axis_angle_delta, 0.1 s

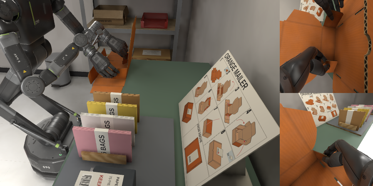R 483 -121 873, 57 32 -75, 47 -88 -2, 0, tips 16 41 124, 22 53 126, 4 52 125, -13 50 121, -27 50 109. L 497 66 870, 46 37 -81, -72 68 -10, 0, tips 16 -41 122, 17 -52 123, 7 -45 62, -10 -43 56, -22 -41 51. Base. Camera 699 -1024 1370, -8 82 -56, 99 11 1

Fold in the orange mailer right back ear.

right position: -0.2 0.2 -0.4; rotation: 0.16 0.91 0.38 0.6; thumb: 0.4 3.4 -1.9; index: -0.3 -2.2 -1.1; middle: 0.0 -0.7 -0.3; ring: 0.1 -0.7 -0.3; little: -0.1 0.1 0.0
left position: -0.4 -0.1 -1.0; rotation: 0.17 0.97 -0.16 1.2; thumb: 1.0 -2.3 -1.1; index: 0.8 3.1 -2.1; middle: 0.0 0.0 0.1; ring: 0.0 0.0 -0.1; little: 0.0 0.0 0.0
base: 0.0 0.0 0.0
